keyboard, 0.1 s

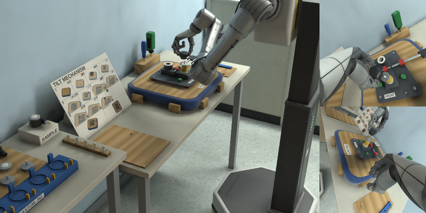R 348 936 2391, -1 100 0, -98 -1 -19, 26, tips 15 29 134, 26 72 136, 7 72 135, -11 43 71. L 121 888 2232, 0 100 -1, 95 0 -33, 41, tips 14 -21 134, 25 -78 135, 6 -77 135, -11 -46 60. Base. Camera 1116, 0 48 88, 100 0 0

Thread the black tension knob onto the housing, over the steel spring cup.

L> d2 f4 w3 x15
